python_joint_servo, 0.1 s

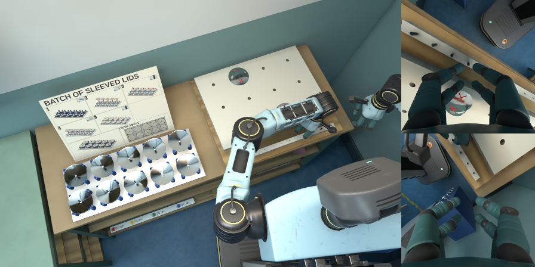R joints 43 69 -37 122 81 -105 65, 398 -301 1005, 0 0 -100, 94 -35 0, 25, tips 18 -21 131, 19 21 131, -19 21 132, -19 -21 131. L joints 74 -13 -93 62 76 -84 30, 422 -139 883, -1 1 -100, -70 71 1, 14, tips 19 15 131, 19 -15 131, -19 -15 131, -19 14 131. Torso joints 733. Base. Camera 0 321 2057, 35 -4 -93, -10 -99 0
right.servo_j([0.751, 1.198, -0.638, 2.129, 1.413, -1.836, 1.140])
right.gripper.move(0.025)
right.move_thumb(0.018, -0.021, 0.131)
right.move_index(0.019, 0.021, 0.131)
right.move_middle(-0.019, 0.021, 0.132)
right.move_ring(-0.019, -0.021, 0.131)
left.servo_j([1.288, -0.225, -1.619, 1.074, 1.325, -1.460, 0.530])
left.gripper.move(0.014)
left.move_thumb(0.019, 0.015, 0.131)
left.move_index(0.019, -0.015, 0.131)
left.move_middle(-0.019, -0.015, 0.131)
left.move_ring(-0.019, 0.014, 0.131)
torso.move(0.733)
base.move(0.000, 0.000, 0.000)

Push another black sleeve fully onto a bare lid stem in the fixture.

right.servo_j([0.749, 1.201, -0.637, 2.129, 1.415, -1.834, 1.138])
right.gripper.move(0.026)
right.move_thumb(0.019, -0.021, 0.131)
left.servo_j([1.282, -0.226, -1.624, 1.070, 1.315, -1.445, 0.528])
left.gripper.move(0.015)
left.move_thumb(0.019, 0.016, 0.130)
left.move_middle(-0.019, -0.014, 0.131)
left.move_ring(-0.019, 0.014, 0.130)
